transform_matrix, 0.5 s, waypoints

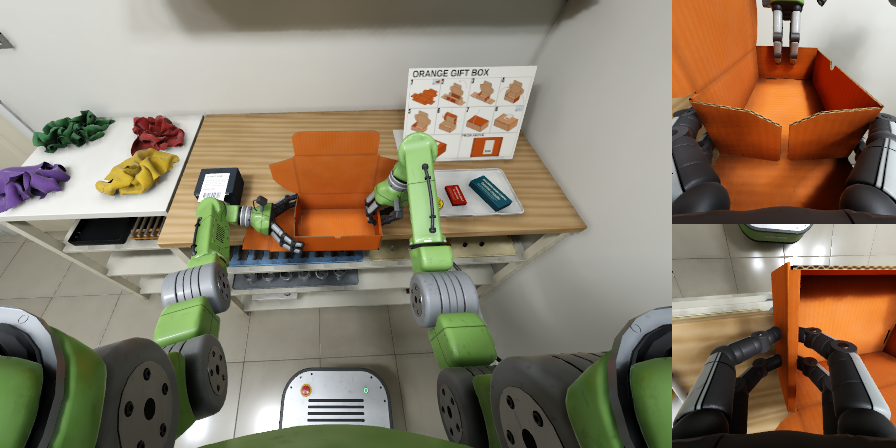R 554 -123 938, -1 21 -98, -2 98 21, 4, tips 18 -9 143, 18 11 145, -18 11 144, -18 -9 143. L 551 96 917, 2 -98 -21, -100 -2 0, 126, tips 19 87 137, 18 -86 137, -18 -86 138, -18 88 137. Base. Head 0 56. Camera 105 0 1572, 56 0 -83, 0 -100 0
right matrix: -1.000 -0.017 -0.006 0.554 -0.018 0.977 0.213 -0.123 0.002 0.213 -0.977 0.938; gripper: 0.004; thumb: 0.018 -0.009 0.143; index: 0.018 0.011 0.145; middle: -0.018 0.011 0.144; ring: -0.018 -0.009 0.143
left matrix: 0.007 -1.000 0.022 0.551 -0.212 -0.023 -0.977 0.096 0.977 0.002 -0.212 0.917; gripper: 0.126; thumb: 0.019 0.087 0.137; index: 0.018 -0.086 0.137; middle: -0.018 -0.086 0.138; ring: -0.018 0.088 0.137
base: 0.000 0.000 0.000
head: 0.001 0.977

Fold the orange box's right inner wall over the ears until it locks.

right matrix: -1.000 -0.014 0.001 0.554 -0.014 1.000 0.003 -0.120 -0.001 0.003 -1.000 0.937; gripper: 0.000; thumb: 0.018 0.004 0.137; index: 0.018 -0.013 0.131; middle: -0.018 -0.013 0.131; ring: -0.018 0.015 0.130
left matrix: 0.007 -1.000 0.022 0.551 -0.211 -0.023 -0.977 0.096 0.977 0.002 -0.211 0.917; thumb: 0.019 0.085 0.138; index: 0.018 -0.083 0.139; middle: -0.018 -0.084 0.139; ring: -0.018 0.086 0.139
